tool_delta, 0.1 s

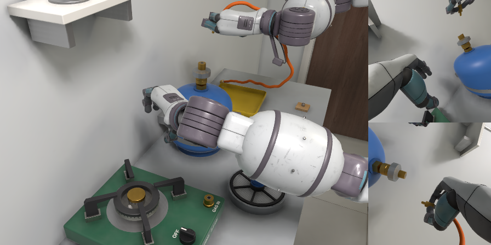R 98 295 997, -36 18 92, -92 -20 -32, 1, tips 26 43 132, 27 74 135, 8 56 78. L -58 470 715, -28 85 45, 45 53 -72, 75, tips 22 -10 153, 34 -106 155, 9 -105 155. Base. Camera 700, 0 55 83, 100 -1 0

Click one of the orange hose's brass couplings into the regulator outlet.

R543525492498500498499t500522488i504479488m500500500 L500500500t501500500i500500500m500500500 B500500500
